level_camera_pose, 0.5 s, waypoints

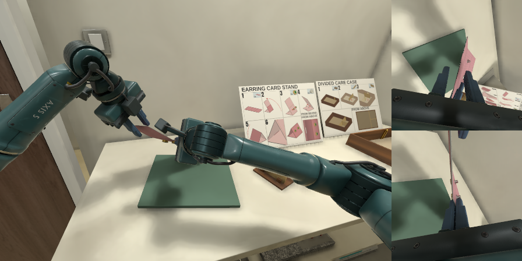R -52 257 450, -37 46 81, 18 -82 55, 1. L -155 200 429, 23 86 45, 42 -50 75, 30. Base. Camera 419, 0 44 90, 100 0 0
R487564362463546581518418555001 L461550357523586545542450575030 B500500500

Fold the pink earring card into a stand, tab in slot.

R487564362463546581518418555000 L457548359524596488566493575030
